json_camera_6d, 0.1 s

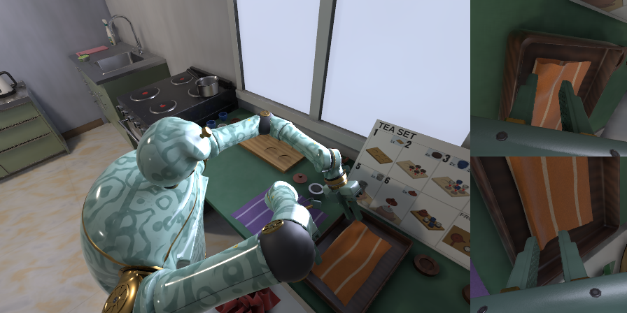R 228 296 690, 48 87 13, 43 -11 -90, 24. L 391 196 782, 47 88 11, 44 -12 -89, 26. Base. Camera 1519, -12 -76 -64
{"right": {"position": [0.228, 0.296, 0.690], "rotation": [0.766, -0.482, 0.425, 0.430, -0.107, -0.896], "gripper": 0.024}, "left": {"position": [0.391, 0.196, 0.782], "rotation": [0.764, -0.468, 0.444, 0.442, -0.121, -0.889], "gripper": 0.026}, "base": [0.000, 0.000, 0.000]}

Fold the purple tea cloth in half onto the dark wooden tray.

{"right": {"position": [0.218, 0.276, 0.686], "rotation": [0.767, -0.481, 0.426, 0.430, -0.107, -0.896], "gripper": 0.025}, "left": {"position": [0.381, 0.177, 0.776], "rotation": [0.765, -0.467, 0.443, 0.441, -0.121, -0.889], "gripper": 0.027}, "base": [0.000, 0.000, 0.000]}
